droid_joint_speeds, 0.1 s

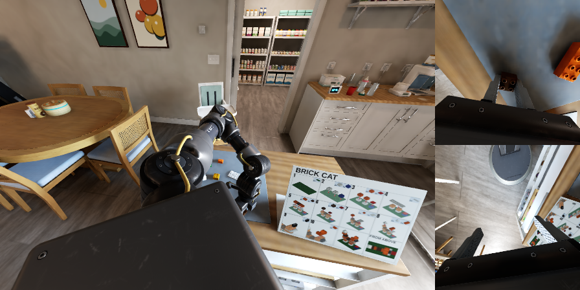R joints 126 22 -93 133 -74 32 -156, 364 -130 370, 0 0 -100, 0 100 0, 110. L joints 75 57 -111 129 -67 -28 88, 324 342 26, 0 0 -100, 94 35 0, 31. Torso joints 804. Base. Head 67 39. Camera 83 79 691, 30 72 -63, 92 -39 0

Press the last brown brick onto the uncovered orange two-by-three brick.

[0.00, 0.00, 0.00, 0.00, 0.00, 0.00, 0.00, 0.00, 0.00, 0.00, 0.00, 0.00, 0.00, 0.00, 0.00, 1.00, 0.000, 0.000, 0.000, 0.00, 0.00, 0.00]
